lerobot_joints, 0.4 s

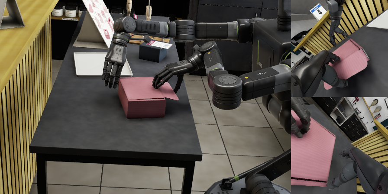R joints 94 11 -64 39 94 -71 -57, 704 -51 891, 17 1 -99, 22 97 5, 96, tips 15 -12 123, 21 104 125, 4 106 126, -12 107 122, -28 103 103. L joints 91 17 -86 118 27 -104 93, 505 -10 877, 32 1 -95, -95 -4 -32, 77, tips 15 -4 125, 21 -96 127, 4 -96 125, -12 -95 122, -27 -96 107. Torso joints 181. Base. Camera 921 1582 1614, -19 -88 -43, -98 17 7
{"right_j1.pos": 94.4, "right_j2.pos": 10.6, "right_j3.pos": -63.7, "right_j4.pos": 38.9, "right_j5.pos": 93.7, "right_j6.pos": -70.7, "right_j7.pos": -57.3, "right_grip.pos": 100, "right_thumb_x.pos": 15.2, "right_thumb_y.pos": -12.1, "right_thumb_z.pos": 123.1, "right_index_x.pos": 21.1, "right_index_y.pos": 104.3, "right_index_z.pos": 124.7, "right_middle_x.pos": 3.6, "right_middle_y.pos": 106.1, "right_middle_z.pos": 125.5, "right_ring_x.pos": -12.4, "right_ring_y.pos": 107.0, "right_ring_z.pos": 121.5, "right_little_x.pos": -27.9, "right_little_y.pos": 103.1, "right_little_z.pos": 103.0, "left_j1.pos": 90.6, "left_j2.pos": 16.6, "left_j3.pos": -85.8, "left_j4.pos": 117.5, "left_j5.pos": 26.8, "left_j6.pos": -103.6, "left_j7.pos": 92.7, "left_grip.pos": 80, "left_thumb_x.pos": 15.1, "left_thumb_y.pos": -4.3, "left_thumb_z.pos": 125.1, "left_index_x.pos": 20.6, "left_index_y.pos": -95.7, "left_index_z.pos": 127.1, "left_middle_x.pos": 4.4, "left_middle_y.pos": -95.9, "left_middle_z.pos": 125.3, "left_ring_x.pos": -12.0, "left_ring_y.pos": -94.7, "left_ring_z.pos": 121.9, "left_little_x.pos": -27.4, "left_little_y.pos": -95.7, "left_little_z.pos": 106.7, "t1.pos": 180.6, "forward.pos": 0.0, "left.pos": 0.0, "turn_left.pos": 0.0}

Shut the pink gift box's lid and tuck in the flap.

{"right_j1.pos": 92.1, "right_j2.pos": 8.7, "right_j3.pos": -63.4, "right_j4.pos": 39.8, "right_j5.pos": 94.3, "right_j6.pos": -73.3, "right_j7.pos": -66.6, "right_grip.pos": 100, "right_thumb_x.pos": 15.1, "right_thumb_y.pos": -11.5, "right_thumb_z.pos": 123.5, "right_index_x.pos": 21.3, "right_index_y.pos": 106.2, "right_index_z.pos": 123.8, "right_middle_x.pos": 3.7, "right_middle_y.pos": 106.3, "right_middle_z.pos": 125.5, "right_ring_x.pos": -12.3, "right_ring_y.pos": 106.5, "right_ring_z.pos": 121.5, "right_little_x.pos": -28.3, "right_little_y.pos": 104.4, "right_little_z.pos": 102.1, "left_j1.pos": 91.3, "left_j2.pos": 16.7, "left_j3.pos": -87.4, "left_j4.pos": 117.8, "left_j5.pos": 23.5, "left_j6.pos": -103.4, "left_j7.pos": 93.4, "left_grip.pos": 80, "left_thumb_x.pos": 15.2, "left_thumb_y.pos": -3.0, "left_thumb_z.pos": 125.0, "left_index_x.pos": 20.7, "left_index_y.pos": -98.2, "left_index_z.pos": 126.1, "left_middle_x.pos": 3.5, "left_middle_y.pos": -95.9, "left_middle_z.pos": 125.2, "left_ring_x.pos": -13.0, "left_ring_y.pos": -93.0, "left_ring_z.pos": 121.9, "left_little_x.pos": -27.4, "left_little_y.pos": -94.3, "left_little_z.pos": 107.9, "t1.pos": 180.1, "forward.pos": 0.0, "left.pos": 0.0, "turn_left.pos": 0.0}
